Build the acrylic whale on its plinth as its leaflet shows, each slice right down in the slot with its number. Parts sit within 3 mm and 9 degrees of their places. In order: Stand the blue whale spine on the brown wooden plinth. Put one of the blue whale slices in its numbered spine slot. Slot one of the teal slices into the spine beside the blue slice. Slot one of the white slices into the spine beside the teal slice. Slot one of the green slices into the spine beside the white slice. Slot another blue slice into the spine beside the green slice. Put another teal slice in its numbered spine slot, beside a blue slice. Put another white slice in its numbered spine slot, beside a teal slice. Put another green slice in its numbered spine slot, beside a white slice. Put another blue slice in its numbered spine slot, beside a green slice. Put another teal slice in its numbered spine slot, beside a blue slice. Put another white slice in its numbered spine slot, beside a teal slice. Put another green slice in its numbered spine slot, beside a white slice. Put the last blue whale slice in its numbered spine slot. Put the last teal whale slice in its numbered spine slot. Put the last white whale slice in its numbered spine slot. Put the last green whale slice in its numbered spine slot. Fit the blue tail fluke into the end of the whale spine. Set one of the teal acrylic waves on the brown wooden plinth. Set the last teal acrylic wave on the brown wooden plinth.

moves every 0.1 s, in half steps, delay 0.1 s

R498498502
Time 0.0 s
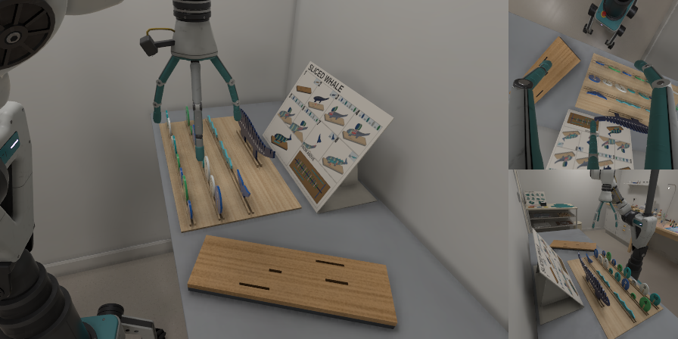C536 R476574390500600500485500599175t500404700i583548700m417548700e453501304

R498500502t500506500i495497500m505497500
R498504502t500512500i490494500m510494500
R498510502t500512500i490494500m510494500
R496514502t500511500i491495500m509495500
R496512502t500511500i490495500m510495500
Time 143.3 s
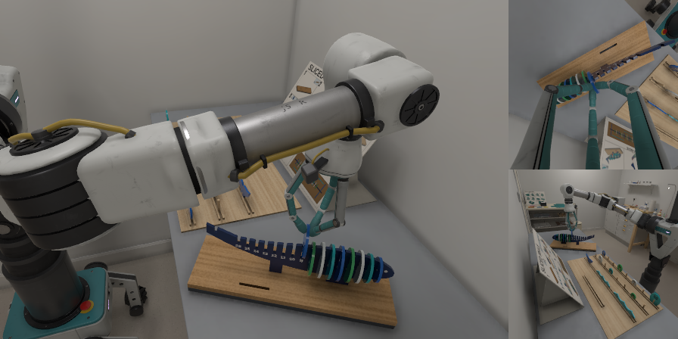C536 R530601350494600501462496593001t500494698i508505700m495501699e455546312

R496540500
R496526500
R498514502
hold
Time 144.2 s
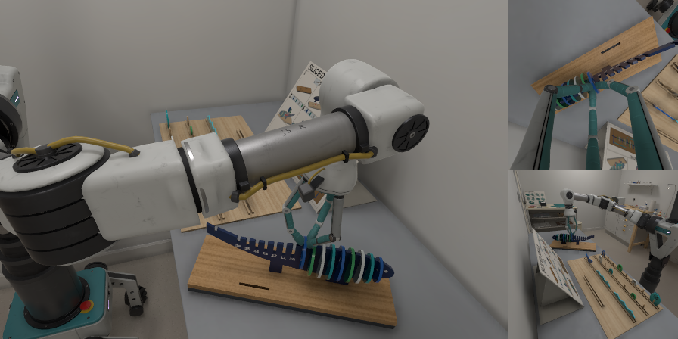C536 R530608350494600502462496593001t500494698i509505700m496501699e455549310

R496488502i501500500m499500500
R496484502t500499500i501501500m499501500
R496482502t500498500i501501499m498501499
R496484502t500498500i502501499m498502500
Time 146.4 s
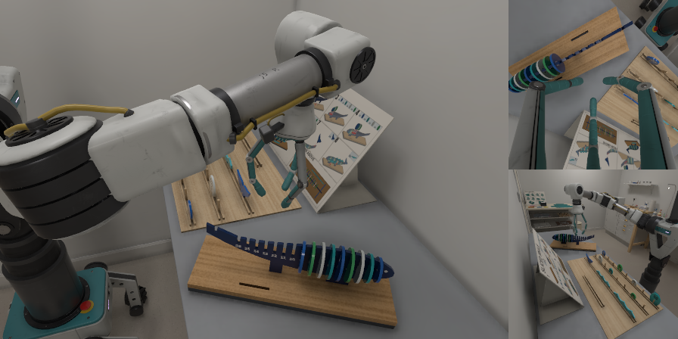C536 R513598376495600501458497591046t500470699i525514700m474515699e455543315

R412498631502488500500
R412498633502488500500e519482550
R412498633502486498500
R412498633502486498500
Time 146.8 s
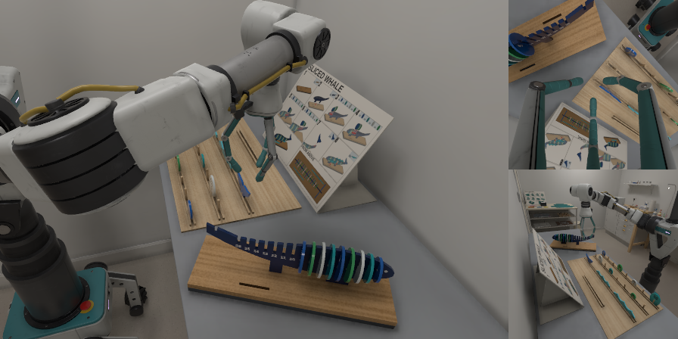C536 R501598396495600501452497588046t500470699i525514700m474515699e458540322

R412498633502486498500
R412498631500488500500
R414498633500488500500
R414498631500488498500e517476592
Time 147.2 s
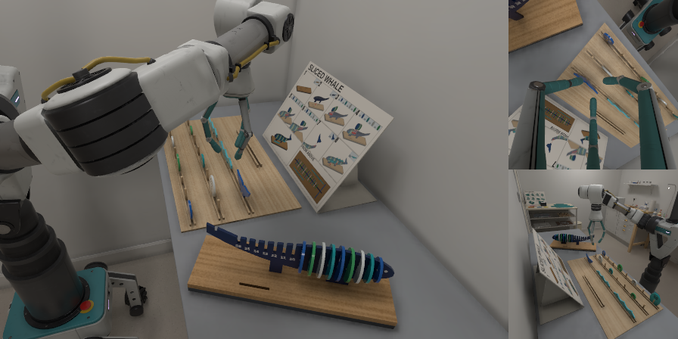C536 R488598416496600500446498584046t500470699i525514700m474515699e462536334

R412498633502486498500e513474600
R412496631502486498500
R412496633502486498500
R414498633502486500500
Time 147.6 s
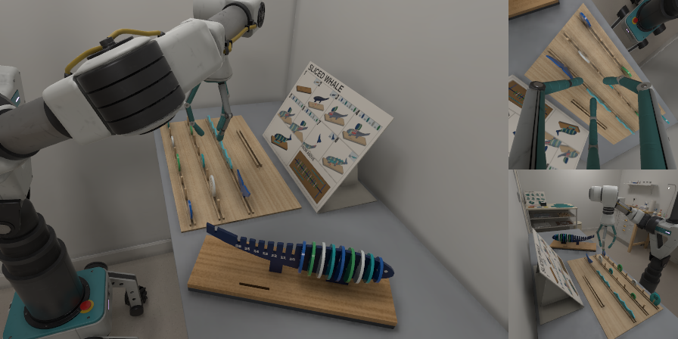C536 R476598435498600500440498580046t500470699i525514700m474515699e463532350

R414498633500486498500
R412500631500488498500
R412498631500488498500
R412498631502488498500
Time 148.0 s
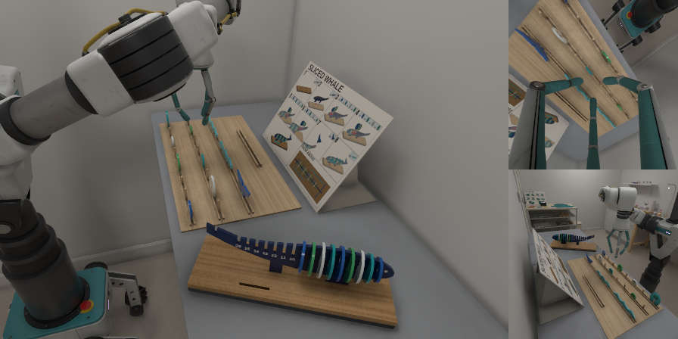C536 R463598455498600500435499576046t500470699i525514700m474515699e462529369

R414498633502486498500
R414498633502486498500
R412498633500488498500
R412500633500488498500
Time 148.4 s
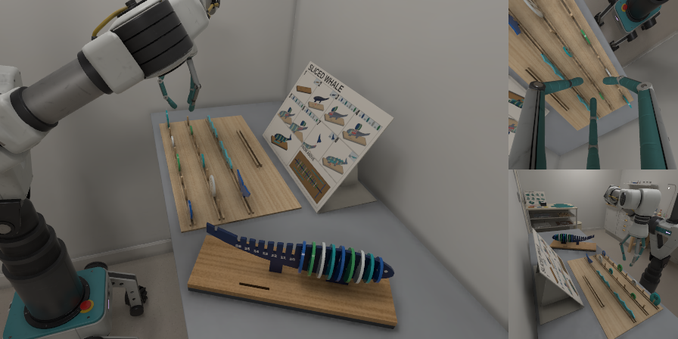C536 R451598475499600500430500571046t500470699i525514700m474515699e458529389

R412506631500490498500
R416518627502492498500
R420536619502494500500
R433560599502496500500
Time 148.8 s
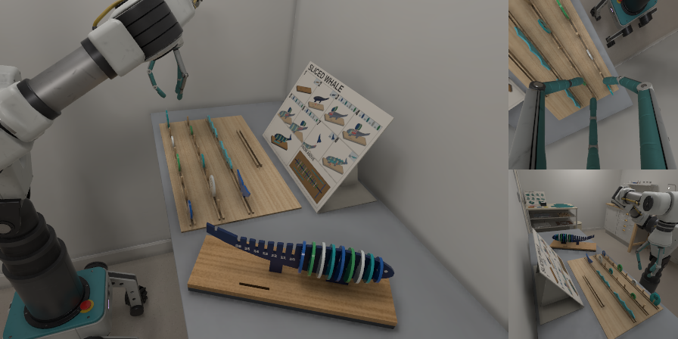C536 R438599494500600499426500568046t500470699i525514700m474515699e449530409

R447578577
R465582550
R480574528
R490556512
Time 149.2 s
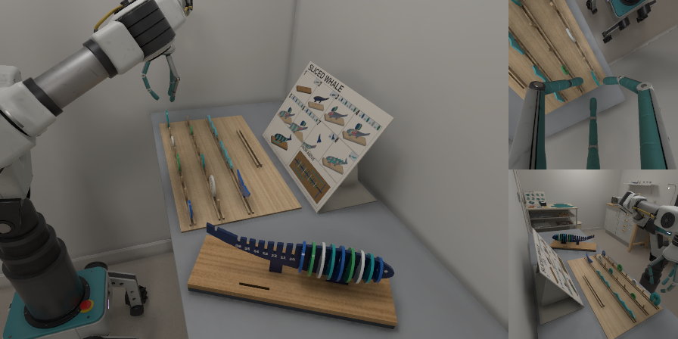C536 R431610506500600499426500567046t500470699i525514700m474515699e446537419

R494536504
R498520500
hold
hold
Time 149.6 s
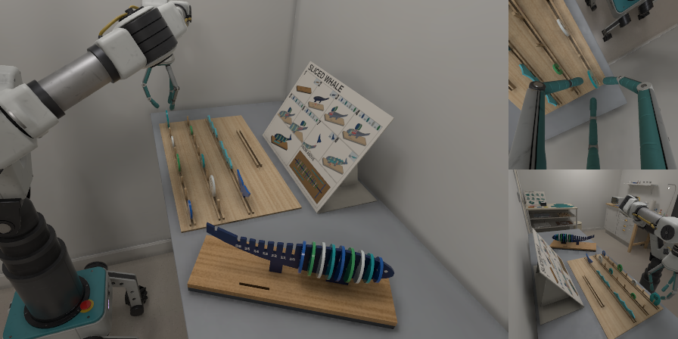C536 R430616507500600500425500567046t500470699i525514700m474515699e446539419

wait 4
R498498498
hold
hold
hold
R498508498t500502500i497499500m502499500
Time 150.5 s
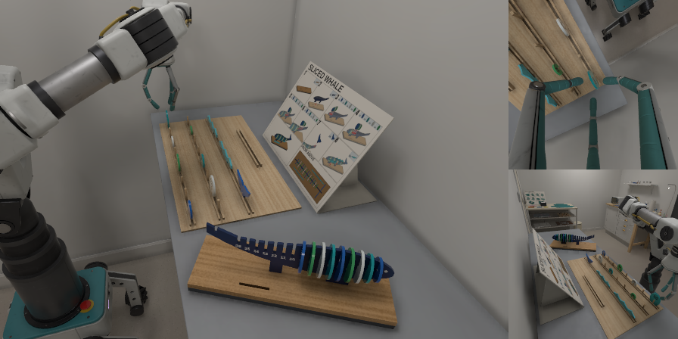C536 R430616507500600500425500567046t500470699i525514700m474515699e446539419

R500518498500498498500t500504500i495497500m504498500
R500526500
R500526500t500504500i495497500m504498500
R498522500t500504500i495497500m504498500
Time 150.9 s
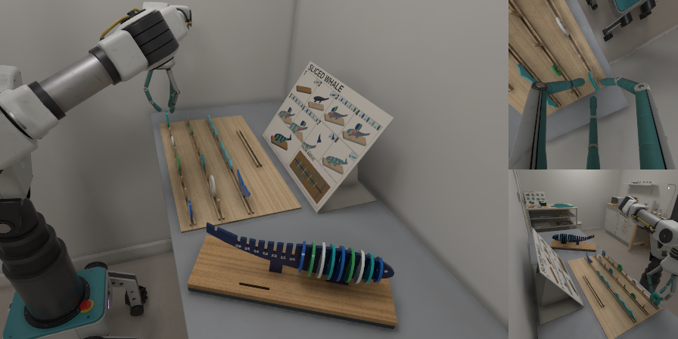C536 R430620507500600500425500566036t500475699i520511700m478513699e447540419

R498516500t500504500i495497500m504498500
Rt500504500i495497500m504498500
Rt500504500i495497500m504497500
Rt500504500i495497500
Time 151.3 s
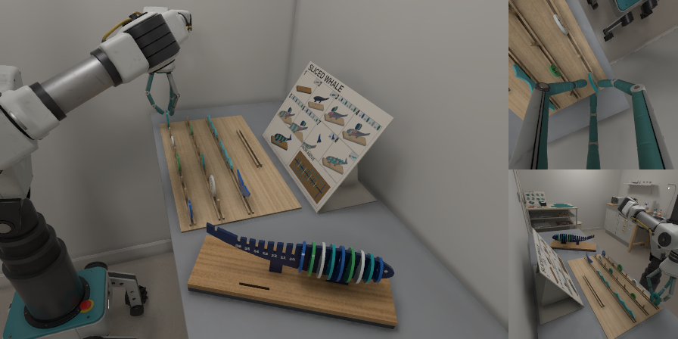C536 R430622507500600500425500566025t500480699i514508700m483510699e447541419

Rt500504500i495497500m504498500
Rt500504501i495497500m504498501
Rt500504501i495497500
Rt500505500i495497500m504497500
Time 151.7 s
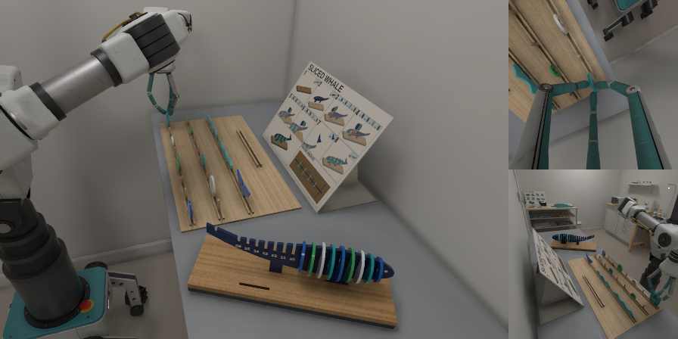C536 R430622507500600500425500566013t500485700i508504700m488507700e447541419

Rt500506499i499500499m506497499
Rt500502499i497498499m503499499
Rt500505498i490494496m507497497
Rt500509497i482489493m512494495
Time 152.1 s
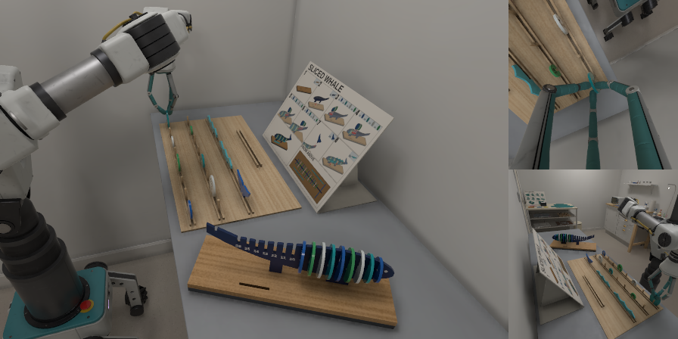C536 R430622507500600500425500566008t500489699i508504700m490505699e447541419

Rt500512495i480488490m516493493
R498496500t500511496m515496495
R498480500i483488491m512500496
R498460500m511501497
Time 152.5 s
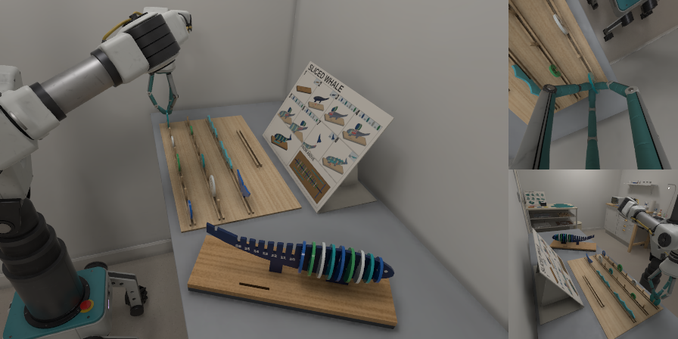C536 R430622507500600500425500566002t500491698i507505700m494501698e447541419

R498426500i483487492
R498398498m512502497
R502372492
R506360482i483486491m512503496
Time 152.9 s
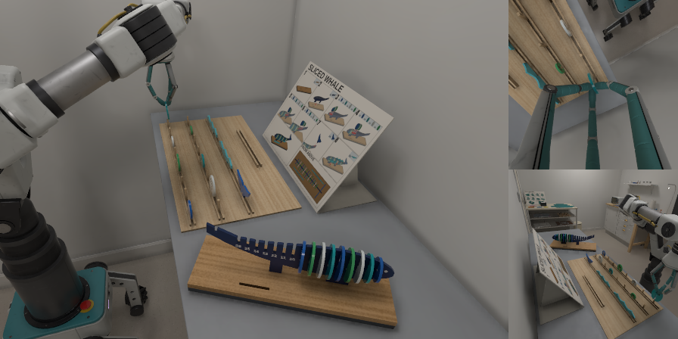C536 R431609507500600500425500566002t500493698i507505700m494501698e445536418

R518362466500502500500
R529376448
R543402425500504500500t501507498i482485491m512504497
R555430403500506502500e537462405
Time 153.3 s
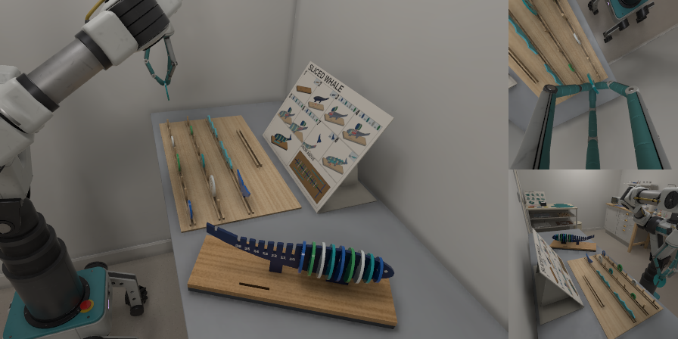C536 R434590501500600500426500567002t500493698i508505700m494502697e445527412

R568458385500508502500
R574478375500510502500t500509497i481489492m512494495
R576490369500512502500
R576496367500512502500
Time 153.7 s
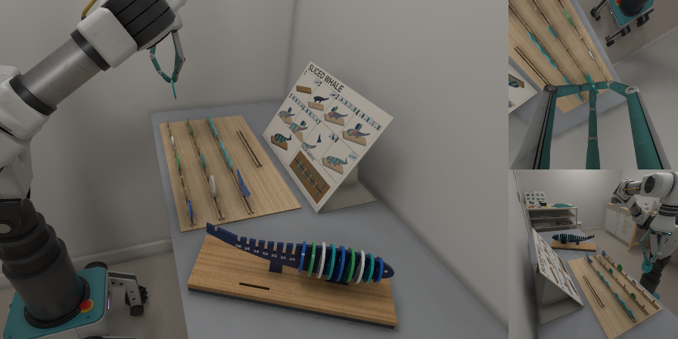C536 R445585483500600501429499570002t500493698i507505700m494501697e453523394

R578498367498514502500
R578498367498514502500i483487492m513498495
R578498369498514502500
R576498369498514502500
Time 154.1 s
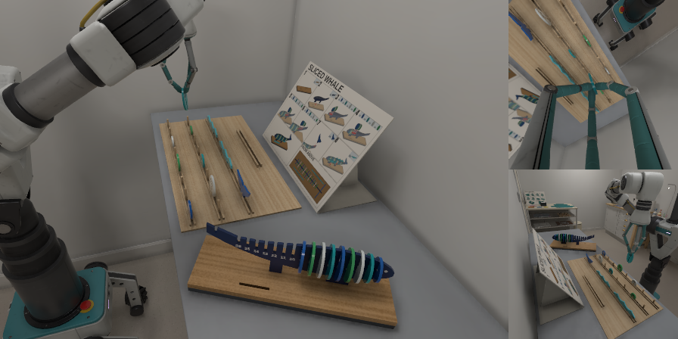C536 R456585465499600501433498575001t500493698i506505700m494500697e458524378

R576500369498514502500
R578500369498514502500
R578500369498514502500i484486491m514499495
R578498369498514502500
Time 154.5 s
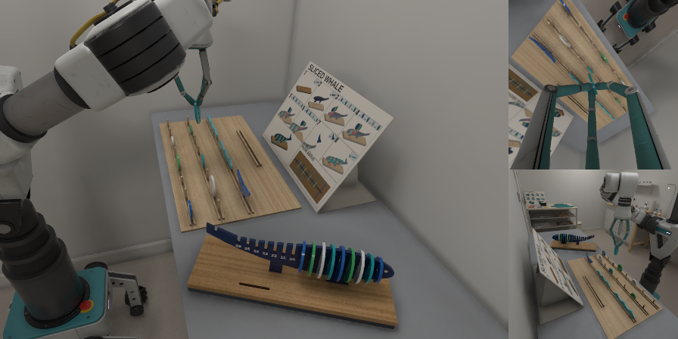C536 R468585445498600501439498579001t500493698i506505700m494500697e461527359

R576498369498514502500e494522388
R578498369500514502500
R576498369500514502500
R576498369498514502500
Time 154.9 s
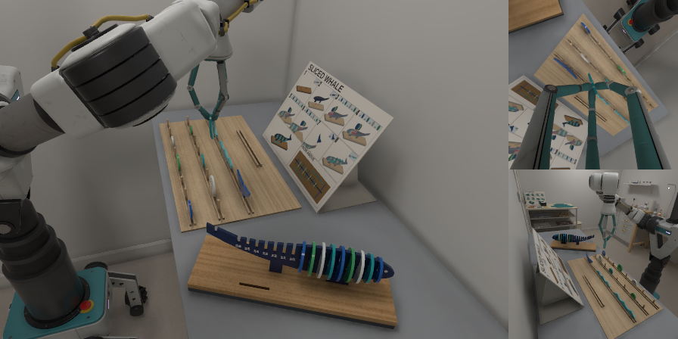C536 R482585423496600502446497584001t500493698i507505700m494500697e460531338

R578498369498514502500t500509496m514500495
R578498369498514500500i484485491
R578498369498514500500
R578498367498514500500e479524432
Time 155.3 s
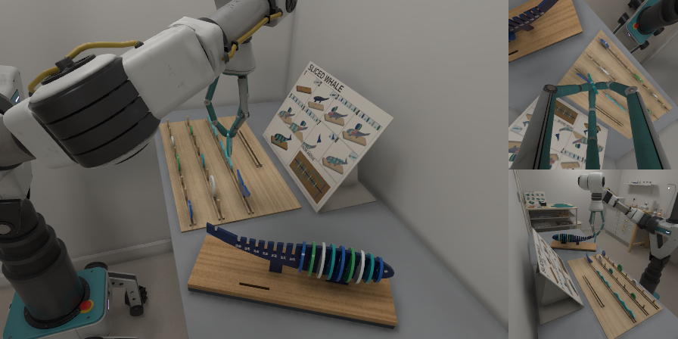C536 R494585403495600502452496588001t500493697i507505700m495500697e458535325

R576498369498514502500e477520438
R578498369498514502500
R576496369498514502500
R576498369498512500500m514501496
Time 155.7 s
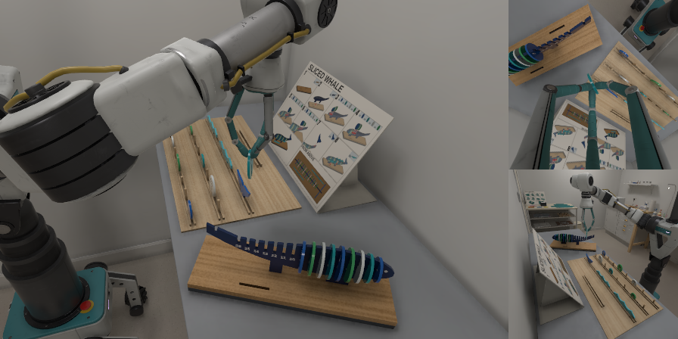C536 R506585383494600502458496591001t500493697i507504700m495500697e455538317

R578500369498510500500
R576502369498508500500
R572508375
R566516385498504500500t500508497i481489491m511495495
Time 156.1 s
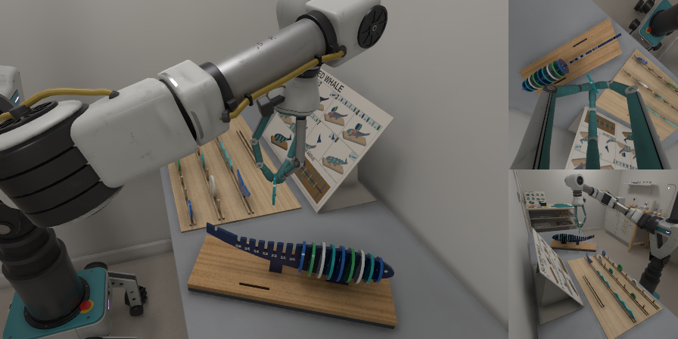C536 R518585364493600502463496593001t500493697i508504700m495501697e453541313

R551526409
R537532433
R523532460
R510524480i483488492m513498495
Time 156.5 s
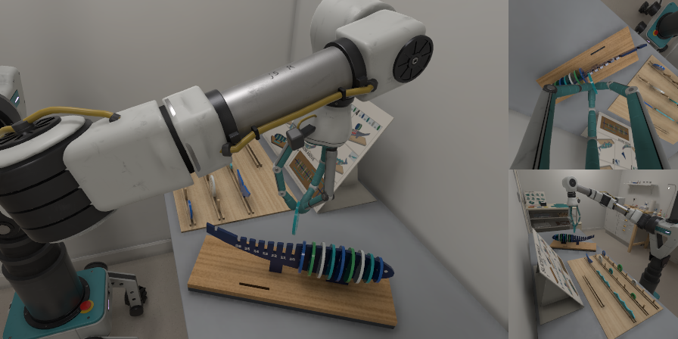C536 R525590351493600502464496593001t500493697i507505700m494500697e453544311

hold
hold
R498500502500500498500
hold
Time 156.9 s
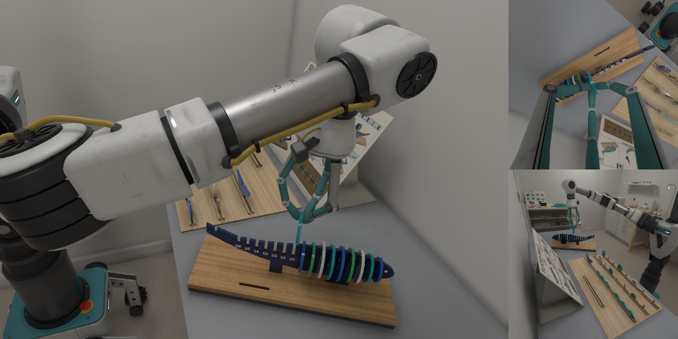C536 R526592350493600501464496593001t500493697i507505700m494500697e453545310

Ri484487492
hold
hold
hold
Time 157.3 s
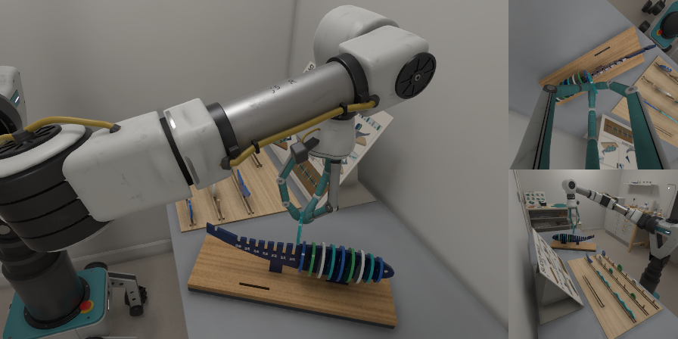C536 R526592350494600502464496593001t500493697i507505700m494500697e453545310

R496496502
R494496504
Rt500509497i484486492m513499495
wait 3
R498508500500498502500
R498522500502496504500
